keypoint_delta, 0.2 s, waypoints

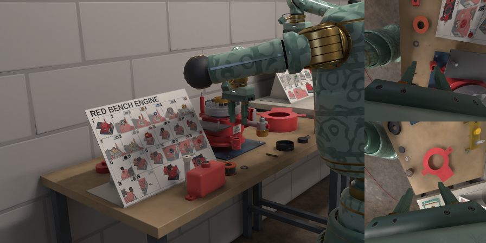R 487 152 1790, 0 100 0, -67 0 74, 64. L 179 346 1385, 0 100 1, -66 -1 75, 44. Base. Camera 1263, -1 24 97, 100 5 0

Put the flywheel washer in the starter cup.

R500500500501500500501500500 L506555471504501502498501498 B500500500
